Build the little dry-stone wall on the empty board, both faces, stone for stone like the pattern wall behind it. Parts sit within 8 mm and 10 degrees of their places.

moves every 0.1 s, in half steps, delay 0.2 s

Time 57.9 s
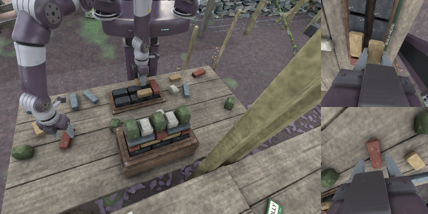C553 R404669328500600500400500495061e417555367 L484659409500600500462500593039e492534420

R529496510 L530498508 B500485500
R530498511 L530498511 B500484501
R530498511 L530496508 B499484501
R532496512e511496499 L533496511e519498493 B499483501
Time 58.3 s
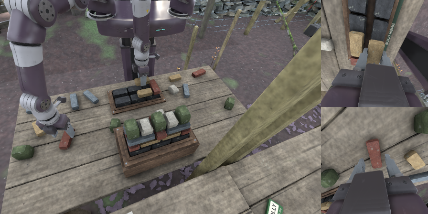C553 R404669328500600500400500496061e415553364 L484660409500600500462500593039e490533417

R532496512e518494500 L533496511e513498488 B500483501
R532498512e520494499 L532498509 B500483501
R533498511e520494499 L532498509500502500500 B500484500
R533496511 L533498511 B500483500
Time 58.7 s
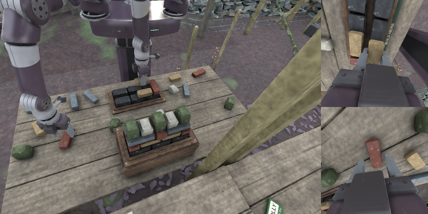C553 R404669328500600500400500495061e412551362 L484659409500600500462500592039e487533415

R532496512 L533498513 B500483501
R530498511 L530496511 B500484501
R528498511 L529496510 B500485501
R530498511 L530498508 B500485501
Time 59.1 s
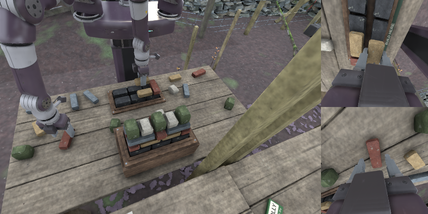C553 R404669328500600500400500495061e410550360 L484659409500600500462500593039e485533412

R530498511500502500500 L529498510 B500485501
R526498510 L528498511 B500486500
R523496510 L525498508 B500487500
R523498510 L523498507 B500487501
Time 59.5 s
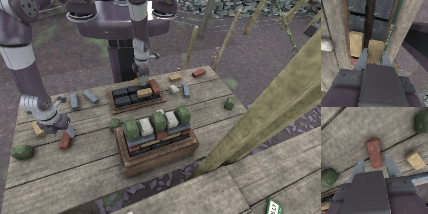C553 R405669328500600500400500496061e408549358 L484659409500600500462500593039e484533409

R522498509 L522498509 B500488501
R520498507 L520498507 B500490500
R517496507 L519498506 B500491500
R517496507 L517498507 B500492500
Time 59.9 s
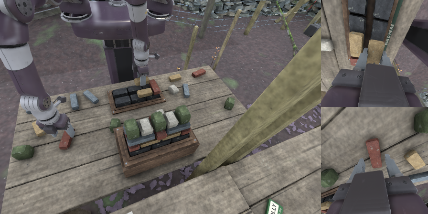C553 R404669328500600500400500496061e406548356 L484659409500600500462500592039e483533407

R513498506 L513498506 B500493500
R510498504 L510498504 B500495500
R507498504 L507496504 B500496501
R507498504 L506496505
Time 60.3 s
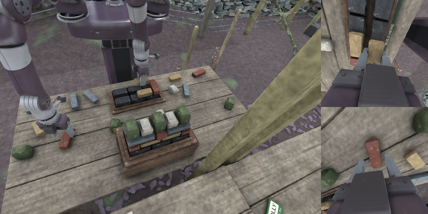C553 R404669328500600500400500496061e405548356 L484660409500600500462500593039e482533405

L505498504 B500499500
hold
hold
R500500503 L500500503
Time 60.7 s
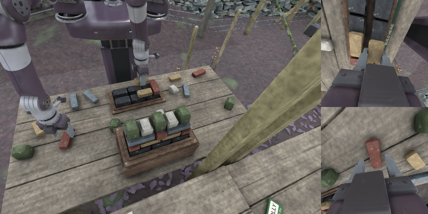C553 R404669328500600500400500496061e405548355 L484659409500600500462500592039e482533405

R500516500 L500514500
R500532500 L501530498
R500536500 L500532500
R500532500 L502526501
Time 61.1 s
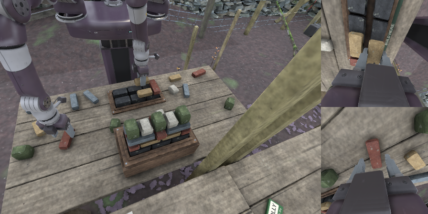C553 R404672328500600500400500496061e405552355 L484662409500600500462500592039e482537404

R500524503 L500520503
R500514503 L500514503
R500506503 L500506503
hold
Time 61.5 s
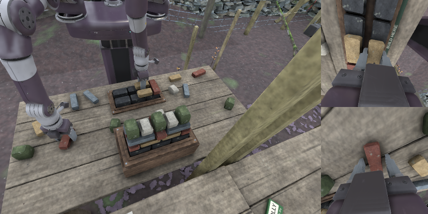C553 R404679328500600501400500496061e405557354 L484668409500600500462500592039e482542402

R502498501
R502498501500500500468 L502502501500502500510
L502502501500500500506
hold
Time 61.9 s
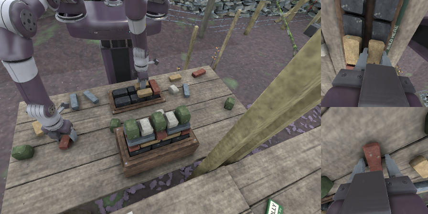C553 R404679328500600500400500496061e405558354 L484668409500600500462500593040e481542402

R502496501
R502494501 L500494503
R503480505 L500480503
R509462514500498500500 L503466503
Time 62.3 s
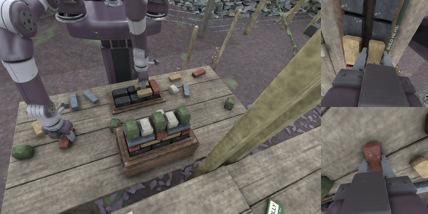C553 R404680328500600501400500496039e405557354 L484669409500600500462500592045e481542402

R525456532500494500500 L519454506
R539456553500490500500 L536450508500500500517
R552460568500488500500 L563468510
R560466577500488500500 L586490514502498501500
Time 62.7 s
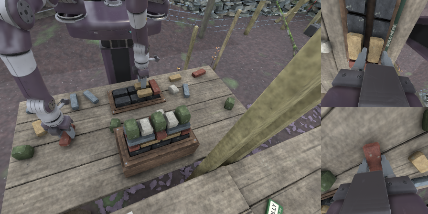C553 R407673332500600500400500493039e409548356 L486661409500600500462500593047e486533404

R563474582500488500500 L596504518502496501500
R563478585502488501500 L595512522
R561478585502486501500 L590514531498498499500
R561478585502486501500 L583516542500496497500
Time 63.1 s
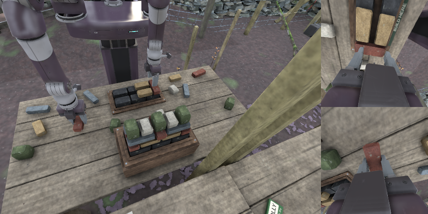C553 R421666349500600499401500484039e421539360 L505659412499600500461499592062e509533405

R562480584501488498500 L574516555500496497500
R562482584501488498500 L567518567
R562486584501486498500 L557518574500498497500
R562490584501486498500 L549520578500496497500
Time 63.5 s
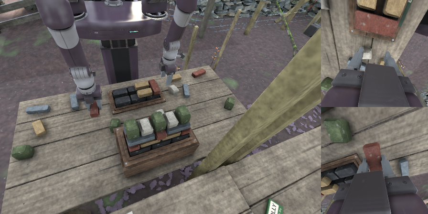C553 R434662366500600500403499474039e438535368 L522662422499600500459500591062e532537415

R554496577501488498500 L542522574
R545502567501490498500 L535520563
R534506549501492498500 L524516545501498498500
R522508533 L513514530
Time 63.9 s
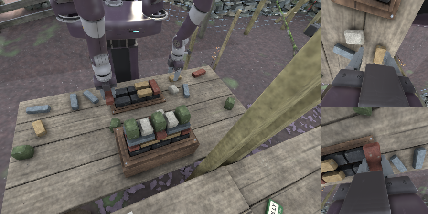C553 R447661383499600499406499465039e454535380 L533667437499600499457500590062e547542433

R510504516 L507508517
R502500504
hold
hold
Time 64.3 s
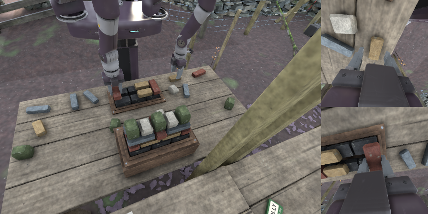C553 R452662389500600500407500463039e458536383 L537670443499600500457500590062e550544438

hold
hold
R497498500500498500500 L497498500
R494498500 L494498500
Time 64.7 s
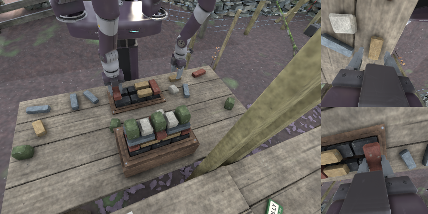C553 R452662389500600500407500463039e458536383 L537670443500600500457500590062e550544438

R496498502500500500500
hold
L499498502
hold
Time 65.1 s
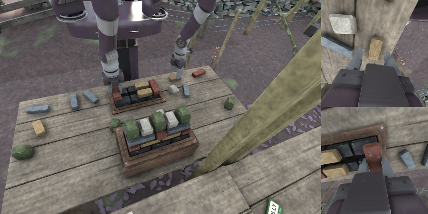C553 R452663389500600500407500463039e458536383 L536670443500600500457500590062e550545438

R497504500 L499508504
R499512502 L500524506
R499518502 L500534506
R500518500 L499534504
